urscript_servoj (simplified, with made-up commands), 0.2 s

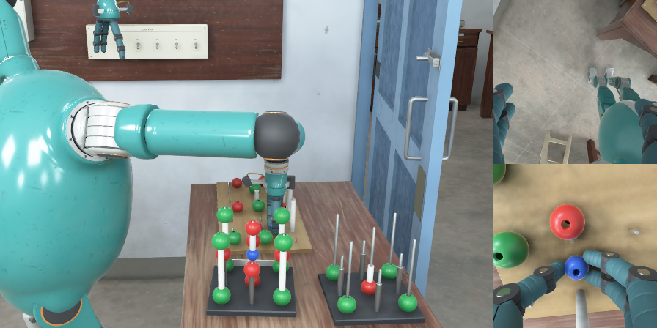R joints 80 74 -81 111 88 -73 3, 426 -276 18, 0 0 -100, 62 78 0, 17, tips 0 -18 145, 12 17 147, -12 17 146. L joints 15 134 24 105 -39 100 -58, 294 326 389, 0 0 -100, 0 -100 0, 126, tips 0 75 145, 12 -74 147, -12 -74 147. Torso joints 478. Base. Camera -439 -1275 657, 58 74 -34, 79 -61 1
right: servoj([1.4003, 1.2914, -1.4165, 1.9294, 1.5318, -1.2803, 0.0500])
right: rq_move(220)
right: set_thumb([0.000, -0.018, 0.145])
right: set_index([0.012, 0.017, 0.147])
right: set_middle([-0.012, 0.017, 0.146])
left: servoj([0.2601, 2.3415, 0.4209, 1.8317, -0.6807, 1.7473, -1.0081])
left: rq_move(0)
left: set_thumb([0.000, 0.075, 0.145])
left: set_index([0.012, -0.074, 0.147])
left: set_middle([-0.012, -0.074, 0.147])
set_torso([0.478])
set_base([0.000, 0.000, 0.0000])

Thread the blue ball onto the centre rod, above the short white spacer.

right: servoj([1.4093, 1.2982, -1.4100, 1.9352, 1.5418, -1.2911, 0.0496])
right: rq_move(249)
right: set_thumb([0.000, -0.009, 0.142])
right: set_index([0.012, 0.011, 0.145])
right: set_middle([-0.012, 0.012, 0.144])
left: servoj([0.2615, 2.3411, 0.4209, 1.8319, -0.6808, 1.7481, -1.0075])
set_base([0.000, 0.000, -0.0003])
